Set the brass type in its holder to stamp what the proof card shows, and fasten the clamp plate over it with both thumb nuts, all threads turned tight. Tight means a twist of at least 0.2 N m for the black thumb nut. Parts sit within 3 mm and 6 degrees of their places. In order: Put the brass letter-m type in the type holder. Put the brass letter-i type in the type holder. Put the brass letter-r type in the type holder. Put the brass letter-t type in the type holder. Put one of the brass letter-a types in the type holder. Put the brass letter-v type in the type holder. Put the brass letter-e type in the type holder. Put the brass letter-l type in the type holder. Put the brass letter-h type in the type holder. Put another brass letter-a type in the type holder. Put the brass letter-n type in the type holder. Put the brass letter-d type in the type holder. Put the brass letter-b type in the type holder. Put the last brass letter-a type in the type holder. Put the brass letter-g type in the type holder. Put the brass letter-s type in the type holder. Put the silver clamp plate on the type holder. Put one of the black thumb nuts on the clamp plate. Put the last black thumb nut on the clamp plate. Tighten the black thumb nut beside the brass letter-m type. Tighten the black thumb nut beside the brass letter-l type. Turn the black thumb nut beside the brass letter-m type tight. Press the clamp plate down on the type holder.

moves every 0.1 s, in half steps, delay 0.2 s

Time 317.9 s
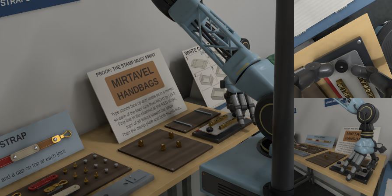C521 R577698711500600501527501404030t500472658i530614666m500525660r470621660e518566634

R502500501500462500500i500508493
R502498501500440500500
R504498501500426500500
R502498501500432500500i500504497
R501500502500450500500e518486501
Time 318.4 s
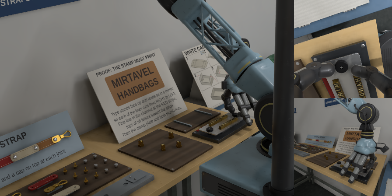C521 R577698711500600500558501418029t500473658i530622659m500525660r470625657e523561634

R498500499500472500500i500502498
hold
hold
hold
R501500502t500502500m500498500
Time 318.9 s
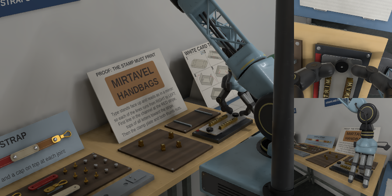C521 R577698711500600501581500441029t500473658i530625657m500525660r470625657e526559634

Rt500505500m500495500
Rm500495500
Rt500504500m500495500
Rt500499500m500495500
Rm500495500
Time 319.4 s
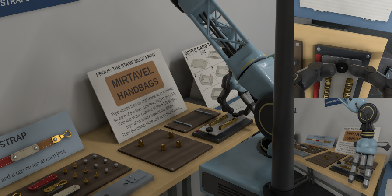C521 R577698712500600501580501440021t500476658i530625657m500520660r470625657e526559634

Rm500495500
R500500500500504500500t500501499m500499499
R500500500500520500500t500507497i500496503m500491495r500498502
R498500499500538500500t500513493i500493506m500482488r500494505
R499500498500560500500t500517490i500493506m500475483r500492506
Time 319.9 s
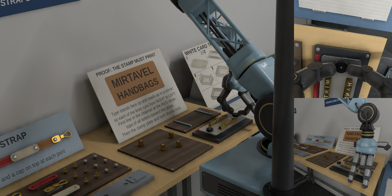C521 R577698711500600501576501436019t500475658i530624658m500517660r470624657e525560634

R497500497500576500500i500492506r500492506
R498500499500570500500t500519490i500492506m500473483r500492506
R498500499500550500500i500492506r500492505e475526499
R500500500500526500500t500518490i500492505r500492505
Ri500492505r500492505
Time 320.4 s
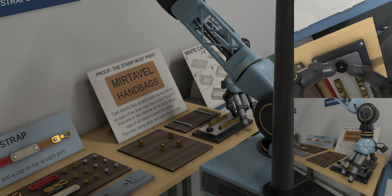C521 R577698711500600501532501405018t500476659i530612667m500517661r470612667e519565634

R500502500498504499500i500492505r500492505
Ri500492505r500492505
Rr500492504
Rt500514493i500498501m500479488r500496502
Rt500505498i500502499m500492497r500502499
